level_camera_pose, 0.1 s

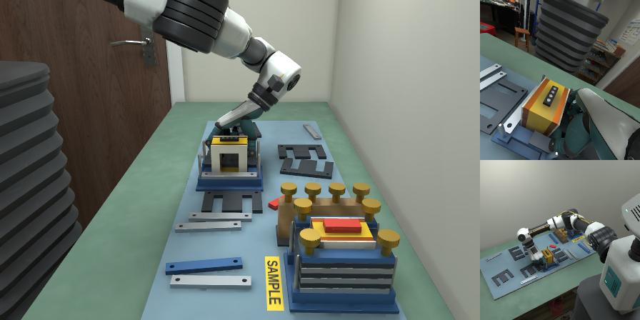R -23 358 791, -5 96 -27, -100 -4 3, 20, tips 17 24 107, 17 72 109, 6 45 63, -11 43 56, -22 42 51. Base. Camera 398, -1 41 91, 100 1 0
R494589448495596473400496503020t500500500i500500500m500500500r500500500l500500500 B500500500

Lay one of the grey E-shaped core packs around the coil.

R494590447495596473400496503005t502518491i503483491
